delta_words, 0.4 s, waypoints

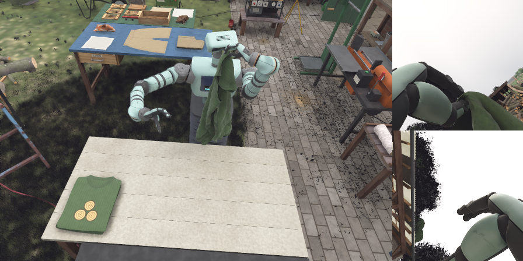R -112 798 789, 55 16 -82, 45 -88 13, 81, tips 13 -11 103, 18 88 105, 3 89 106. L 171 581 1049, -78 50 37, 45 87 -21, 0, tips 16 -38 102, 19 -50 106, 5 -48 104. Base. Camera 1372, 3 73 68, 100 -4 0

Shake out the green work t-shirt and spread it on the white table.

R right 46 down 30 away 70 tipaway 20 ccw 31 tipleft 9t500501501i500501500m500500500 L right 0t503469479i497527485m500511494 B500500500
